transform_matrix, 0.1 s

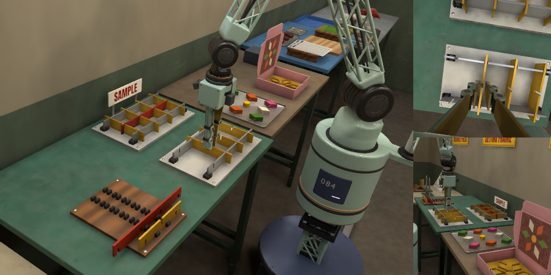R 386 -422 889, -1 0 -100, -100 -1 1, 18. Base. Camera 1462 109 1635, -76 -39 -52, -51 85 12
matrix: 0.013 -1.000 -0.008 0.386 -1.000 -0.013 -0.002 -0.422 0.002 0.008 -1.000 0.889; gripper: 0.018
base: 0.000 0.000 0.000

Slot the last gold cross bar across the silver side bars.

matrix: 0.116 -0.993 -0.006 0.408 -0.993 -0.116 -0.004 -0.417 0.003 0.007 -1.000 0.918
